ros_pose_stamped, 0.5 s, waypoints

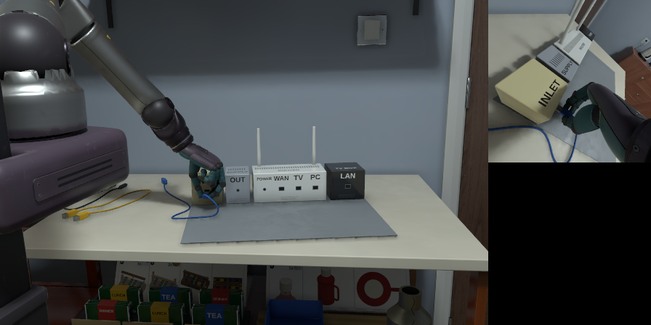R 570 -25 49, 3 7 -100, 38 -92 -6, 10, tips 15 35 124, 22 60 125, 5 59 125, -10 43 56, -22 41 51. Base. Camera -450 -489 386, 92 32 -23, 33 -94 -3
pose: {position: {x: 0.5704, y: -0.0250, z: 0.0491}, orientation: {x: -0.980, y: -0.195, z: -0.021, w: 0.034}}
gripper: {position: 0.0095}
thumb: {thumb_x: 0.0149, thumb_y: 0.0347, thumb_z: 0.1243}
index: {index_x: 0.0224, index_y: 0.0596, index_z: 0.1254}
middle: {middle_x: 0.0050, middle_y: 0.0588, middle_z: 0.1245}
ring: {ring_x: -0.0100, ring_y: 0.0428, ring_z: 0.0557}
little: {little_x: -0.0218, little_y: 0.0414, little_z: 0.0510}
base: {forward: 0.0000, left: 0.0000, turn_left: 0.000}

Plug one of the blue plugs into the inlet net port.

pose: {position: {x: 0.5797, y: -0.0212, z: 0.0489}, orientation: {x: -0.980, y: -0.197, z: -0.021, w: 0.035}}
gripper: {position: 0.0000}
thumb: {thumb_x: 0.0169, thumb_y: 0.0607, thumb_z: 0.1133}
index: {index_x: 0.0211, index_y: 0.0448, index_z: 0.1196}
middle: {middle_x: 0.0050, middle_y: 0.0467, middle_z: 0.1185}
ring: {ring_x: -0.0102, ring_y: 0.0431, ring_z: 0.0553}
little: {little_x: -0.0214, little_y: 0.0415, little_z: 0.0510}
base: {forward: 0.0002, left: 0.0001, turn_left: 0.001}
